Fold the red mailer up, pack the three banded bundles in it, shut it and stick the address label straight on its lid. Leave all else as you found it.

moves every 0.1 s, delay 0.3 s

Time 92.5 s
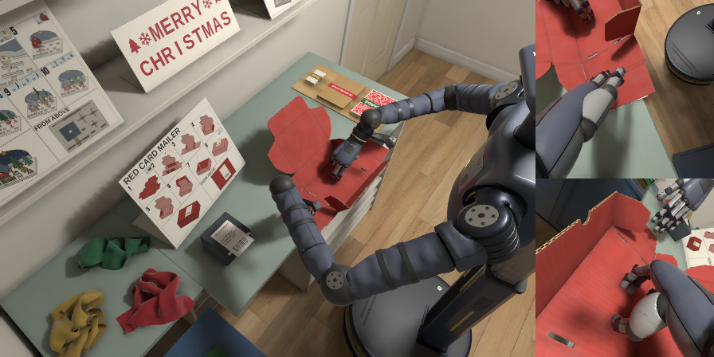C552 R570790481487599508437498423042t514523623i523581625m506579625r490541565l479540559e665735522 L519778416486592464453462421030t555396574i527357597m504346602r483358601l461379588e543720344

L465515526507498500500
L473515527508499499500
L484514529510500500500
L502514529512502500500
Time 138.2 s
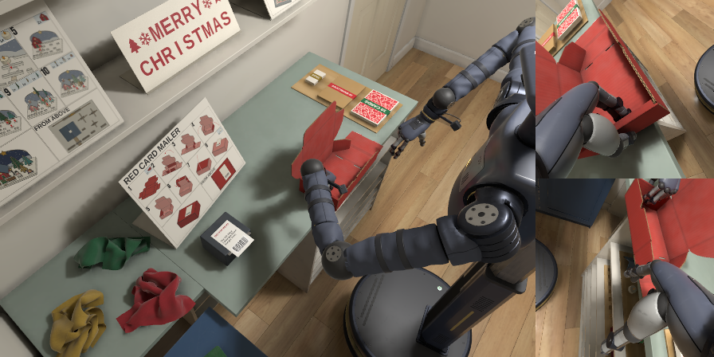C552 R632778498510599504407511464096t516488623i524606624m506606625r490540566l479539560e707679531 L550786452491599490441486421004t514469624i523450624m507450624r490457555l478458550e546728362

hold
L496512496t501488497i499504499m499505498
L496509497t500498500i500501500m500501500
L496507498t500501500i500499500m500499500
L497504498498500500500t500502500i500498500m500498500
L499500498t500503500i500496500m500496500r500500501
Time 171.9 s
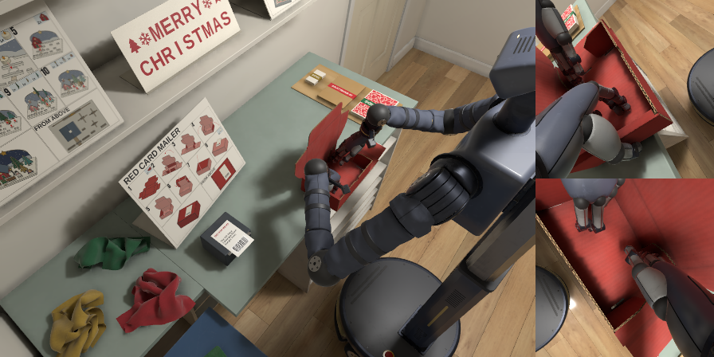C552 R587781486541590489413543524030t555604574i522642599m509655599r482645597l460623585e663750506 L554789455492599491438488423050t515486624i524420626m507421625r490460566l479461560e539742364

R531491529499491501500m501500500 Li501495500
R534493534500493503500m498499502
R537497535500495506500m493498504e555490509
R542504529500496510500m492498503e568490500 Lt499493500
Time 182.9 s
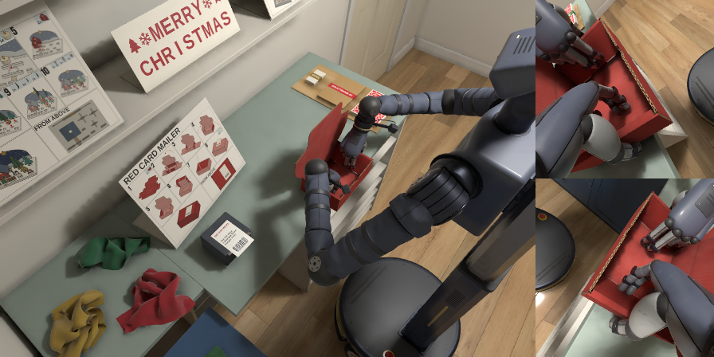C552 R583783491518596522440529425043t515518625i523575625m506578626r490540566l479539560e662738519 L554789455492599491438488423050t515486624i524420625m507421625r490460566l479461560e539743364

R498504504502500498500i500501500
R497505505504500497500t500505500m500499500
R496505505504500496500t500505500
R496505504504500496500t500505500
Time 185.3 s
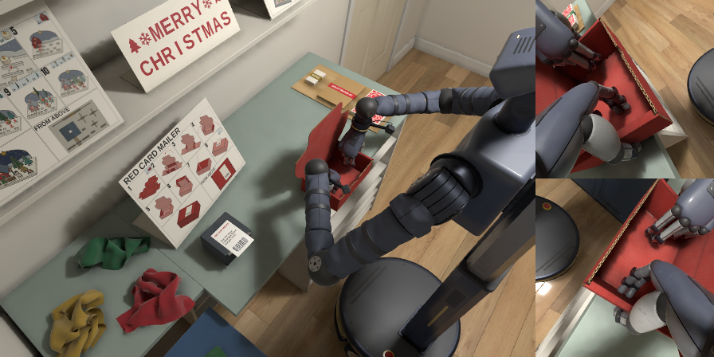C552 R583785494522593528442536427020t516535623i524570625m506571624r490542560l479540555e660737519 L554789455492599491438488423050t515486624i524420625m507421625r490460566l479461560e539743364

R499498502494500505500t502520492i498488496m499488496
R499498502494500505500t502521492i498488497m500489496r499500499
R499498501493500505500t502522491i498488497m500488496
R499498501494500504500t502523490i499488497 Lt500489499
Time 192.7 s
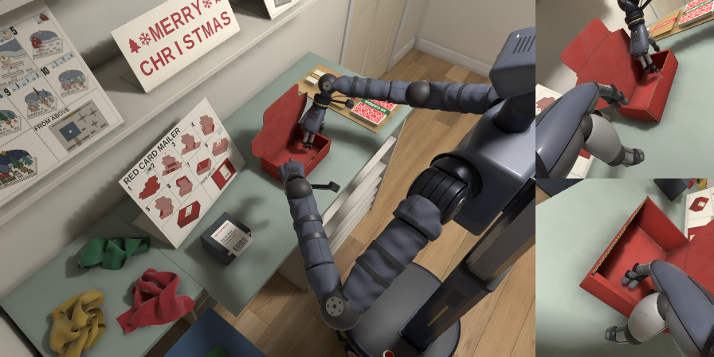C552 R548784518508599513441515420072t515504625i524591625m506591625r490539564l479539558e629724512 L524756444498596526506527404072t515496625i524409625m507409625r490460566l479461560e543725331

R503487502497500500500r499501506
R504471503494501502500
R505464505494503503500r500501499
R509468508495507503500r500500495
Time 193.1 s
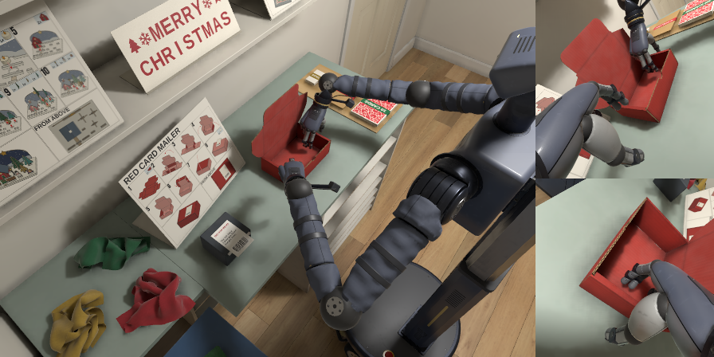C552 R548783518508599512441514421072t515503624i524590625m506591625r490540569l478539559e630724512 L524756444498596526506526404072t515496625i524409625m507409625r490460566l479461560e543725331

R515480512497512503500
R519490516497516503500r500499497
R521495518497519503500r500500498
R521495519498519503500
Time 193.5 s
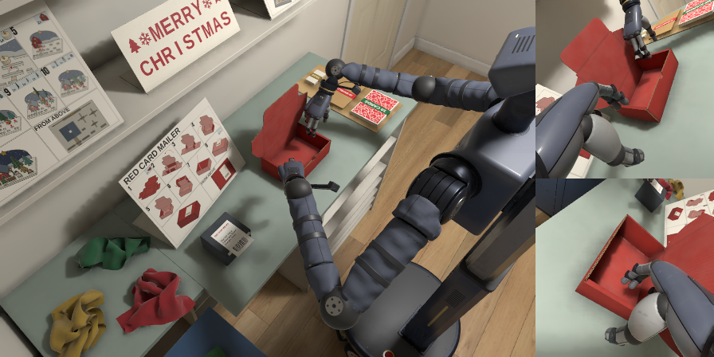C552 R551769521503600504435506424072t515503624i524590625m506591625r490541569l478539559e636724517 L524756444498596526506526404072t515496625i524409625m507409625r490460566l479461560e543725331

R522496518498519503500
R522495517498518503500
R522496517498518503500e535505507
R522497518498518503500
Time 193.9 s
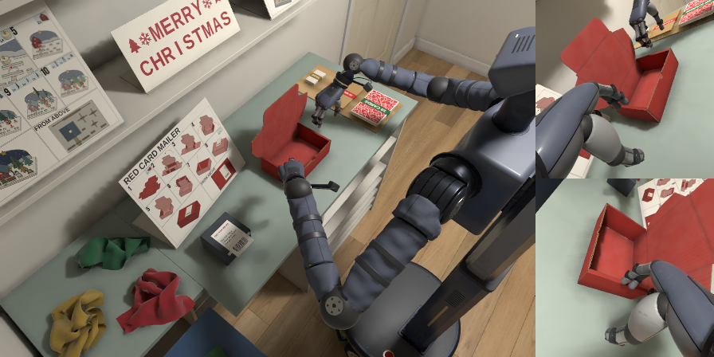C552 R559767529499600501416500445072t515503624i524590625m506591625r490540566l478539559e651729523 L524756444498596526506526404072t515496625i524409625m507409625r490460566l479461560e543725331

R523498518498518503500
R524498518499518502500
R526499517500518502500
R527500517500517502500
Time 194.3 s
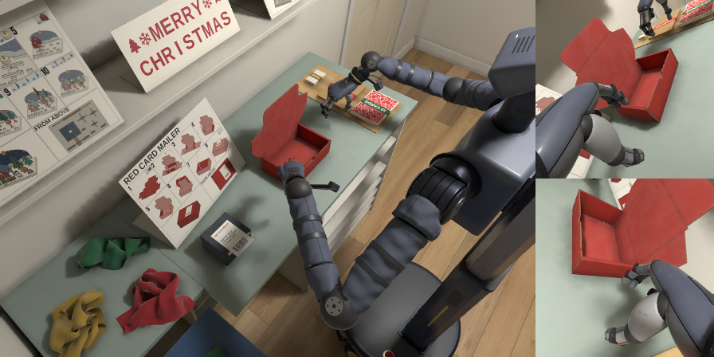C552 R569765536495600499405494470072t515503624i524590625m506591625r490540566l478539559e666731525 L524756444498596526506526404072t515496625i524409625m507409625r490460566l479461560e543725331

R527501517500517501500
R527502518500517501500
R528502518500516501500
R528502517500516501500
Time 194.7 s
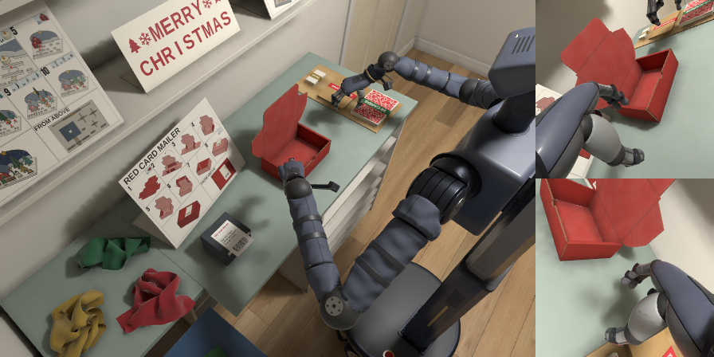C552 R580765544491600500400491496072t515503624i524590625m506591625r490540566l478539559e681733525 L524756444498596526506526404072t515496625i524409625m507409625r490460566l479461560e543725331

R528502517500517501500
R528502517500517501500
R527502517500516501500
R527503517501516501500
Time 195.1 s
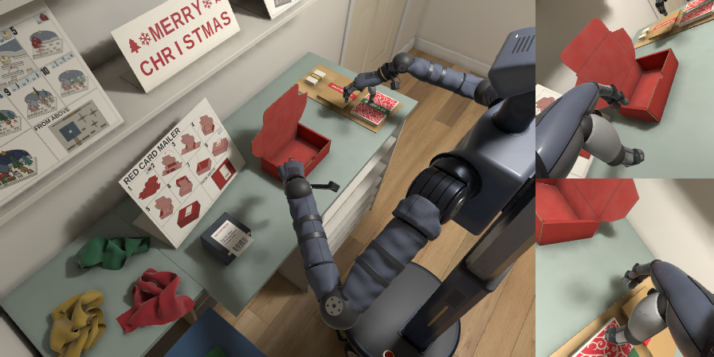C552 R592766551490599502403489521072t515503624i524590625m506591625r490540566l478539559e694732524 L524756444498596526506526404072t515496625i524409625m507409625r490460566l479461560e543725331

R528502517501517501500
R528502517500517501500
R528502517500517501500
R525502516500515500500
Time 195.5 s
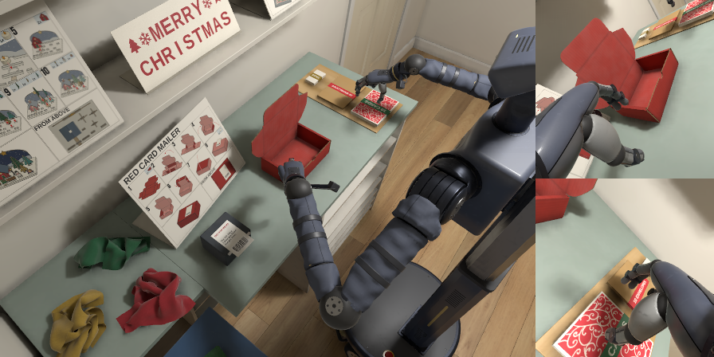C552 R604766559489599506411487545072t515503624i524590625m506591625r490540566l478539559e705731521 L524756444498596526506526404072t515496625i524409625m507409625r490460566l479461560e543725331

R515501509500509500500
hold
hold
R499500500
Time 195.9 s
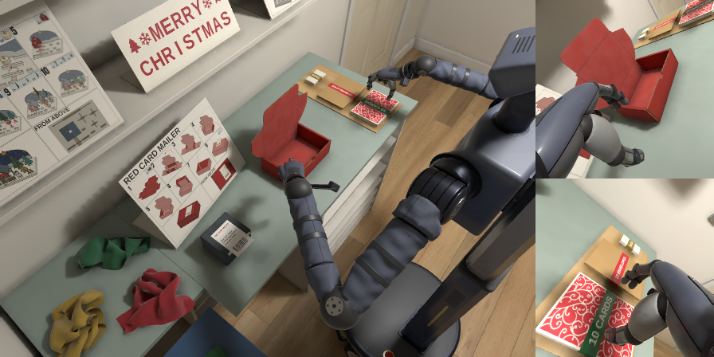C552 R615767566489599508424486564072t515503624i524590625m506591625r490540566l478539559e713729518 L524756444498596526506526404072t515496625i524409625m507409625r490460566l479461560e543725331

hold
hold
L501499499
R500499499
hold
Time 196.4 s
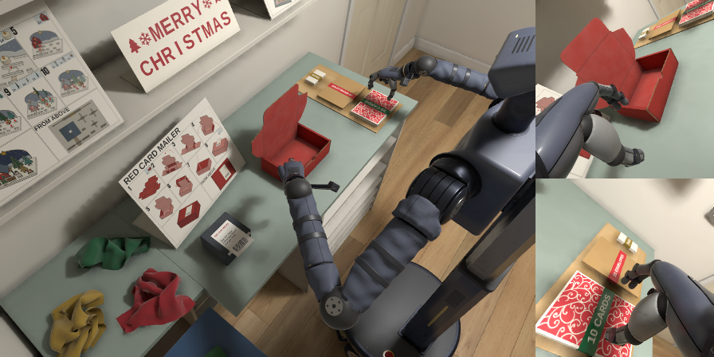C552 R615767566489599508425486564072t515503624i524590625m506591625r490540566l478539559e714729517 L524756444498596526506526404072t515496625i524409625m507409625r490460566l479461560e543725331

hold
hold
Rt500498500i500503499m500501500
Rt500488499i499514496m500508499r500501505l501500502
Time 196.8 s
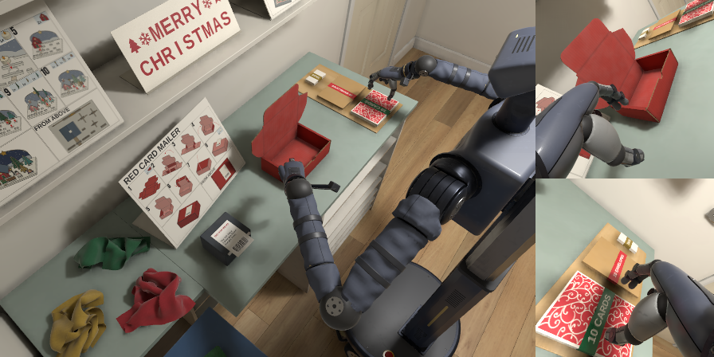C552 R615767566489599508425486564072t515503624i524590625m506591625r490540566l478539559e714729518 L524756444498596526506526404072t515496625i524409625m507409625r490460566l479461560e543725331

Rt500474493i498527490m499518495r498512532l501501518
Rt500466485i497529488m498528490r496548548l496525543
Rt501472483i498526485m498528487r496580536l490564538
Rt497484488r497578509l488583508
Rt500494494i500508494m499513492r502548491l494564483
Rt500498497r502518491
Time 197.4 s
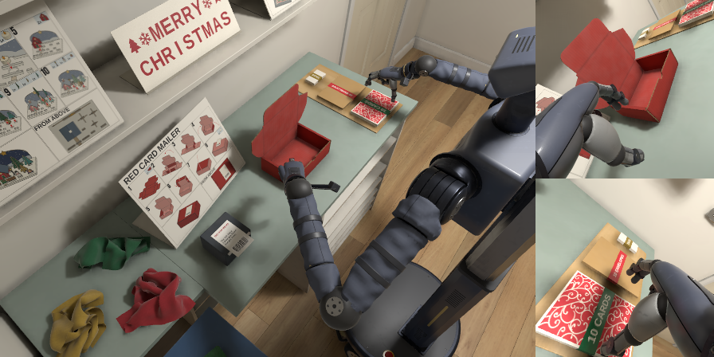C552 R615767566489599508425486564096t515480619i522614617m506608621r488550597l479540579e714729517 L524756444498596526506526404072t515496625i524409625m507409625r490460566l479461560e543725331

Rt501500499r502506496l501509491
Re498506496
Re493517490
Re489525485
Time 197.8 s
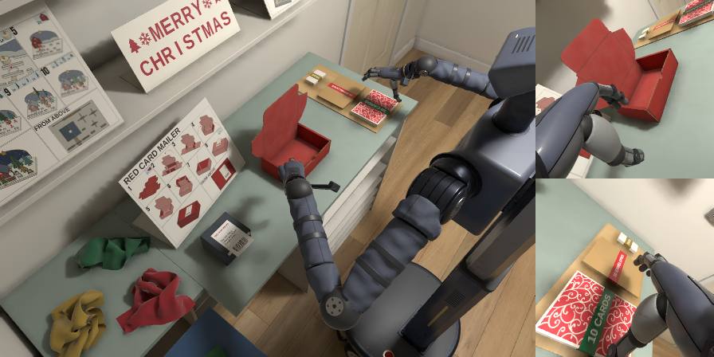C552 R615767566489599508425486564096t515464607i521630607m504629609r487628607l468622587e714729517 L524756444498596526506526404072t515496625i524409625m507409625r490460566l479461560e543725331

Re486528483
Re484527482
Re482526482
hold
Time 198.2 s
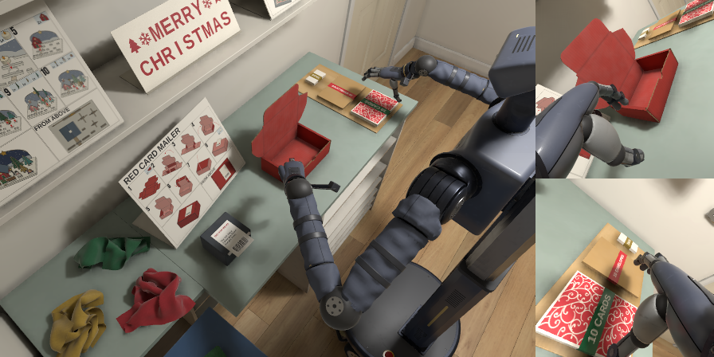C552 R615767566489599508425486564096t515464606i521630607m504630609r488630605l469624585e711735514 L524756444498596526506526404072t515496625i524409625m507409625r490460566l479461560e543725331

hold
Re498502498
hold
R500501500
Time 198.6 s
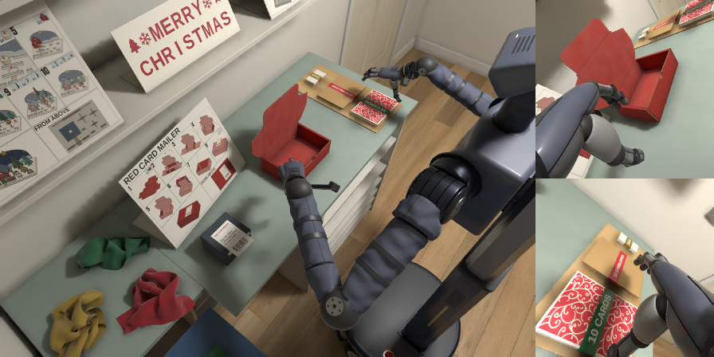C552 R615767566489599508425486564096t515464606i521630607m504631609r488630605l469624585e705745507 L524756444498596526506526404072t515496625i524409625m507409625r490460566l479461560e543725331

R501501500
R503500499 L501500500 B501500502
R506499498500501500500 L503500500500501500500 B503500505
R509500498 L505500500 B505500510
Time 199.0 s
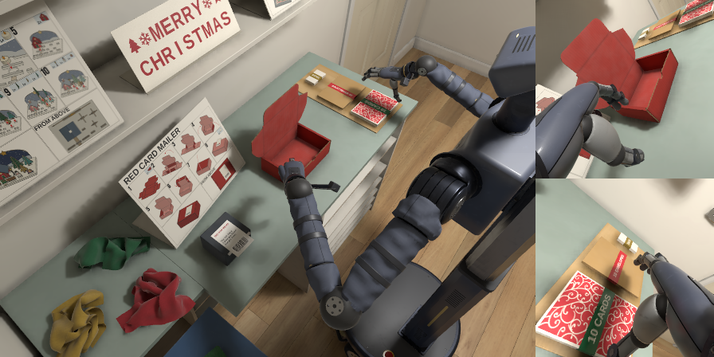C552 R615767566489599508425486564096t515464606i521630607m504631609r488630605l469624585e704746507 L524756444498596526506526404072t515496625i524409625m507409625r490460566l479461560e543724331

R511500497500501500500 L506500500500501500500 B507500514
R514500495500502500500 L508500500500501500500 B509500517
R519500495500502500500 L510500502500502500500 B510500519
R523501496500503500500 L511500504500503500500 B511500521
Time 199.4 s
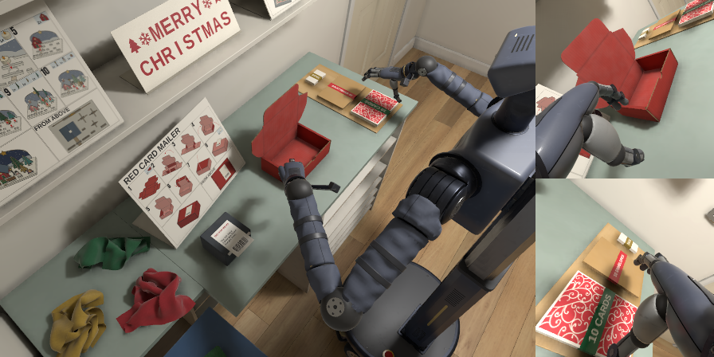C552 R615767566489599508424486564096t515464606i521630607m504631609r488630605l469624585e705745507 L524756443498596526507526404072t515496625i524409625m507409625r490460566l479461560e543724330

R526500496500503500500 L512500506500503500500 B512500522
R527500496500503499500 L513500507500504500500 B512500522
R527500497500504499500e521497486 L512500509500504500500 B511500521
R527500498500504500500e520499485 L511500509500504500500 B510500519
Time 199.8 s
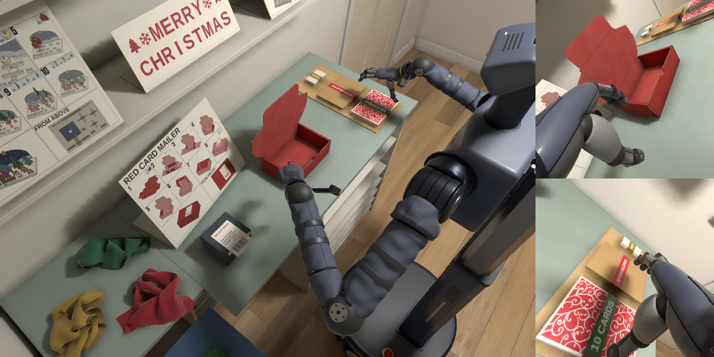C552 R611767565489599508423486562096t515464606i521630607m504631609r488630605l469624585e704744510 L523756440497596526509526404072t515496625i524409625m507409625r490460566l479461560e545725328

R526500498500504500500 L510499509500504500500 B508500516
R524500499500503500500 L509499510500503500500 B506500512
R520500500500503500500 L507500509500503500500 B505500508
R516500501 L505500508 B503500504
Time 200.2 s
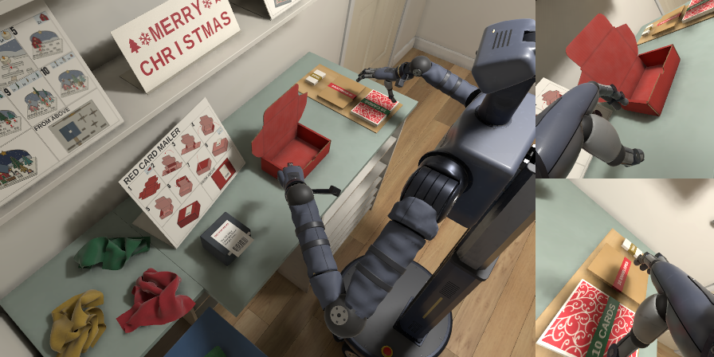C552 R610767565489599508423486562096t515464606i521630607m504631609r488630605l469624585e704743511 L523756439497596526510526404072t515496625i524409625m507409625r490460566l479461560e546728328

R511500501499502499500 L502500508500502500500
R508500501 L501499506500502500500
R506500501500501500500 L501500504
R504500501 L501500502
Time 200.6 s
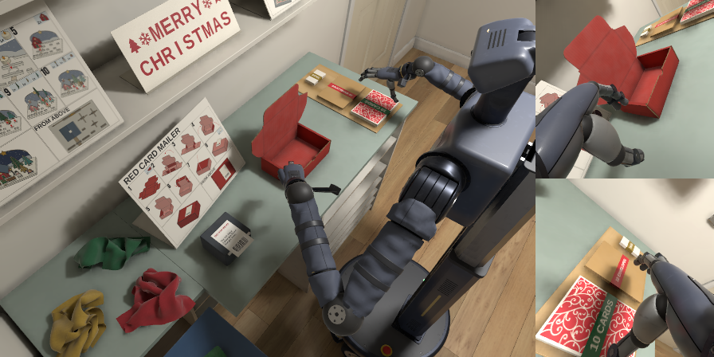C552 R613767565488599509424486563096t515464606i521630607m504631609r488630605l469624585e706742509 L523756441497596526508526404072t515496625i524409625m507409625r490460566l479461560e545730330

hold
R500500500
L500500500
hold
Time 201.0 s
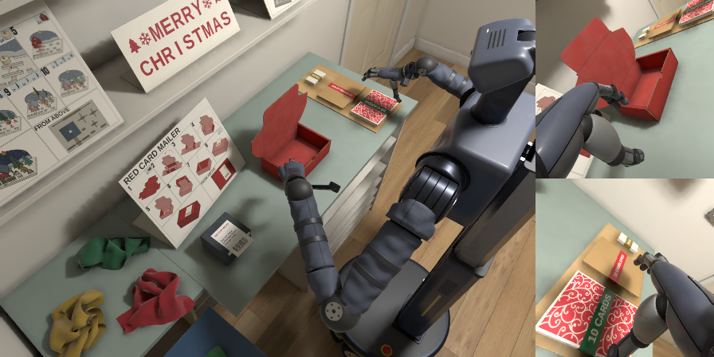C552 R615767566489599508425486564096t515464606i521630607m504631609r488630605l469624585e707741508 L524756443498597526507526404072t515496625i524409625m507409625r490460566l479461560e544732332

hold
R500499500 L500499500
Re500502502 Le498502500
Re500506504 Le497505500
Re500509505 Le496509501
Re500510506 Le494510501
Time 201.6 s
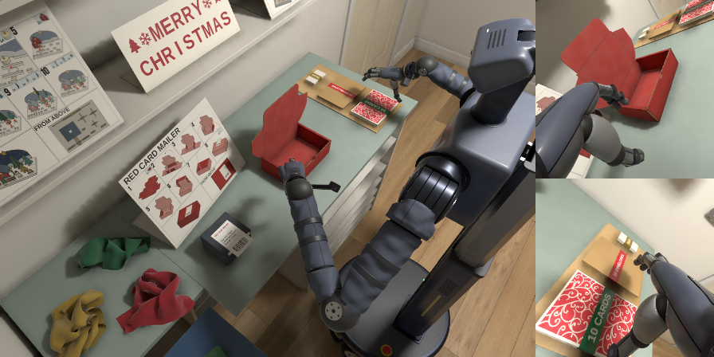C552 R616767566489599508425486564096t515464606i521630607m504631609r488630605l469624585e707741508 L524756443498596526507526404072t515496625i524409625m507409625r490460566l479461560e544732332

R500499500e500511508 L500499500e493512502
Re500512509 Le493513502
Re500513509 Le492513502
Re499513509 Le492513503
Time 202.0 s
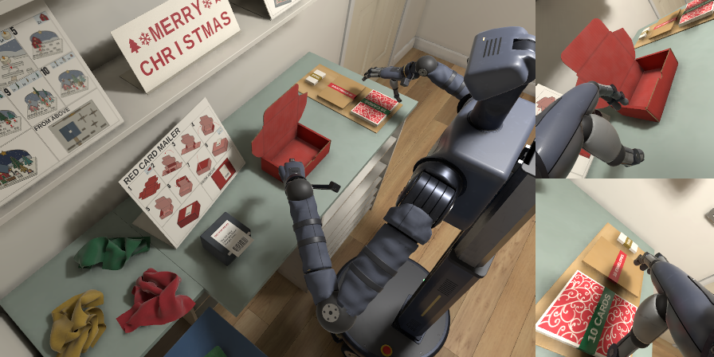C552 R616767566489599508425486564096t515464606i521630607m504631609r488630605l469624585e707745510 L524756443498596526507526404072t515496625i524409625m507409625r490460566l479461560e542735333

R500500500e499512509 Le493513503
Re499510508 L500500500e493512503
Re500509507 Le495510503
Re499507505 Le496507502
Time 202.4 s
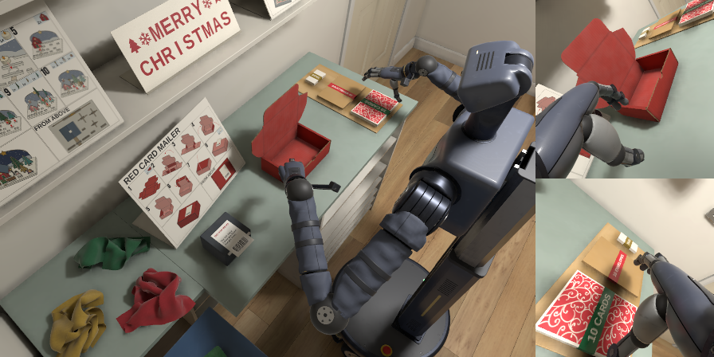C552 R616767566489599508425486564096t515464606i521630607m504631609r488630605l469624585e707750514 L524756443498596526507526404072t515496625i524409625m507409625r490460566l479461560e539741334

R500501500 L500500500
hold
hold
R500500500
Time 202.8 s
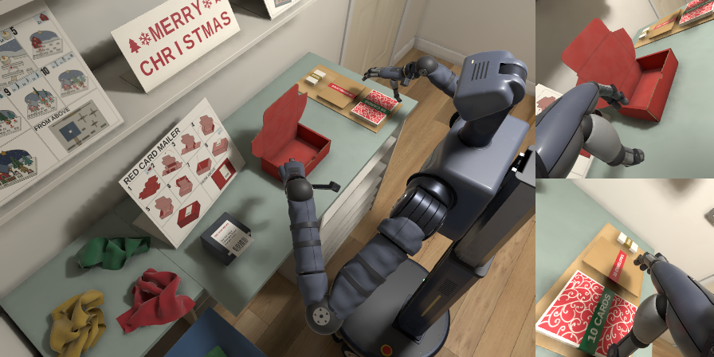C552 R616767566489599508425486564096t515464606i521630607m504631609r488630605l469624585e707754517 L524756443498596526507526404072t515496625i524409625m507409625r490460566l479461560e537745335

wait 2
R496522500496500495500
R493542500492499490500
R494543500494499491500
R497533500497500496500
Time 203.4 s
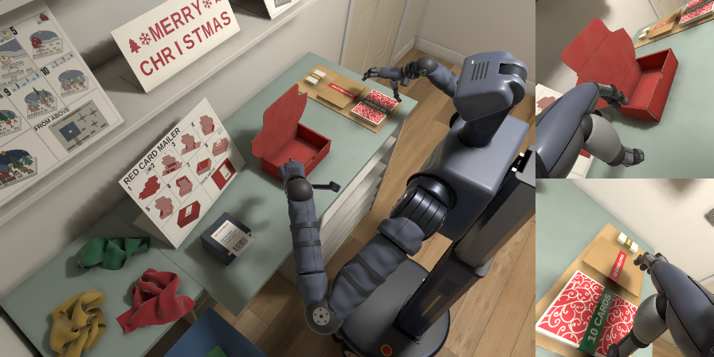C552 R616767566489599508425486564096t515464606i521630607m504631609r488630605l469624585e707754517 L524756443498597526507526404072t515496625i524409625m507409625r490460566l479461560e537745335

R499527499
R501523499
R501514500
hold
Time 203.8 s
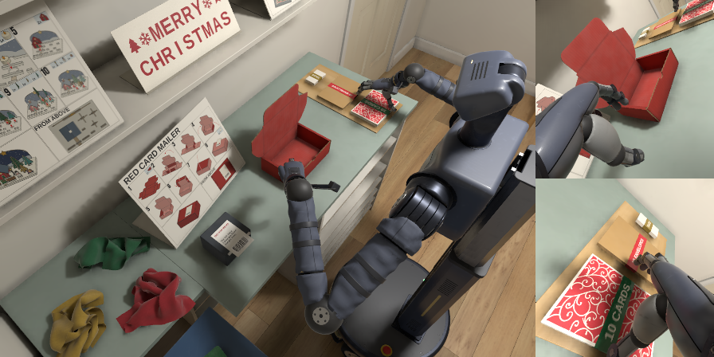C552 R614784566500600500423500564096t515464606i521630607m504631609r488630605l469624585e704755519 L524756444498597526507526404072t515496625i524409625m507409625r490460566l479461560e537745335

R499501500
hold
Rt500503504i500495504m500495504r500496504l502496505
Rt500511509i500488510m500487510r500488510l503489511
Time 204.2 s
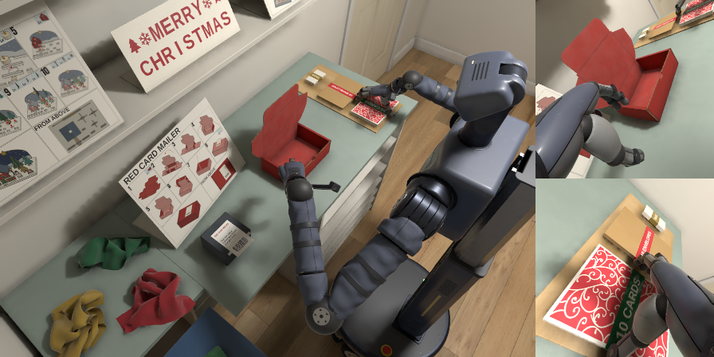C552 R614790566500600500423500564096t515464606i521630607m504631609r488630605l469624585e704757517 L524756443498596526507526404072t515496625i524409625m507409625r490460566l479461560e537745335

Rt500512510i500488510m500487510r500488510l502489511
Rt500511507i500488509m500487509r500487509l501488510
Rt501501502i500489508m500488508r500487508l500489508
Rt500497497i500496502m500499500r500499500l500498501
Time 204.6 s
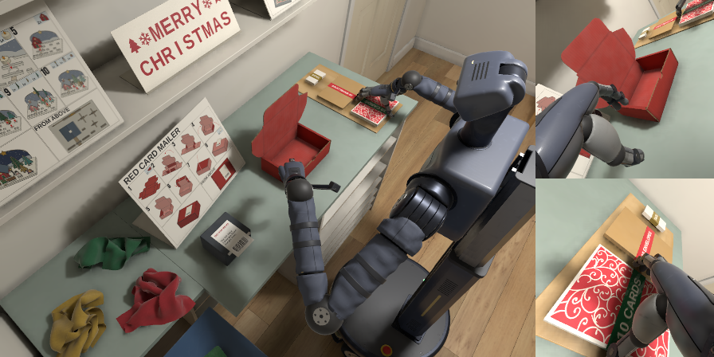C552 R614790565500600500423500564096t515467610i521625611m504626612r488626609l471619590e704757517 L524756443498596526507526404072t515496625i524409625m507409625r490460566l479461560e537745335

Rt500504501i500494501m500500498r500498500
Rt499515506i500493501m500501497r500499500
Rt500518508i500493502m500497500r500498501
Ri500489505m500493503l499502499
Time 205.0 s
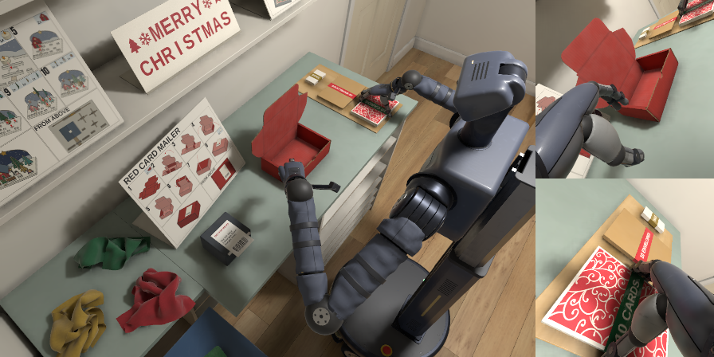C552 R613789566499600500423499564096t516470613i521616619m504614622r488614618l472606601e703757517 L524756443498596526507526404072t515496625i524409625m507409625r490460566l479461560e537745335

Rt499514505i500487506m500491503r500495502l499500500
Rt498512504i500486506r500494502
hold
R500498500t497512504
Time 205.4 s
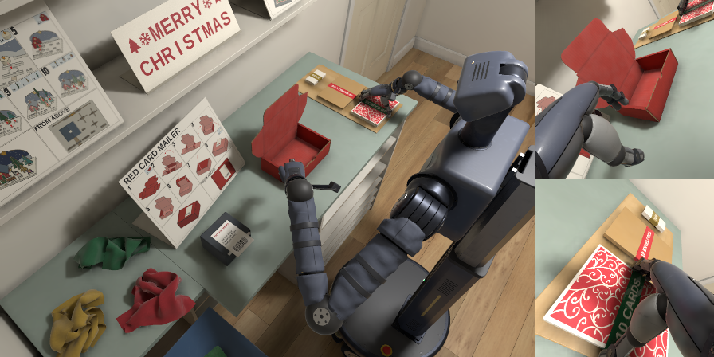C552 R614790565500600500423500564096t516478617i521617617m504616619r488616616l472607601e704757517 L524756443498596526507526404072t515496625i524409625m507409625r490460566l479461560e537745335

R499484500
R495469499
R484466493501499501500t496512504
R472471487502499502500
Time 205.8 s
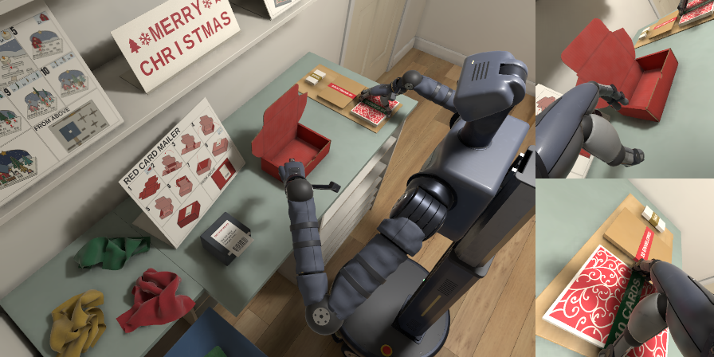C552 R614789565500600500423500564096t516478617i521617618m504615620r487615617l472606601e704757517 L524756443498596526507526404072t515496625i524409625m507409625r490460566l479461560e537745335

R461477483502499502500
R454480481502499503500
R452482480503499504500
R453483478503499504500t496511504i500487505r501495502
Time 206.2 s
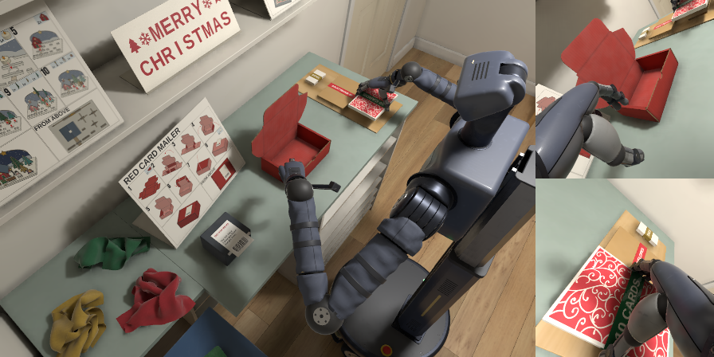C552 R607777563498600501423498564096t515477617i521617618m504615620r487615617l472607601e699755523 L524756443498597526507526404072t515496625i524409625m507409625r490460566l479461560e537745335

R455484474503499504500
R458487471504499505500
R461490467505499506500
R464492463505500507500
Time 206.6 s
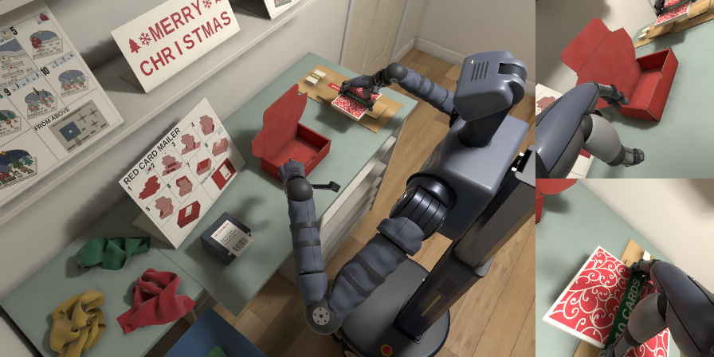C552 R587769554494600505422492563096t515477617i521616618m504615620r488615617l472607601e681758529 L524756444498597526507526404072t515496625i524409625m507409625r490460566l479461560e536745335

R466493460505500508500t498512504i499489504m501492502r500494502
R467495458506500508500
R467495457506500508500
R467495457506499508500
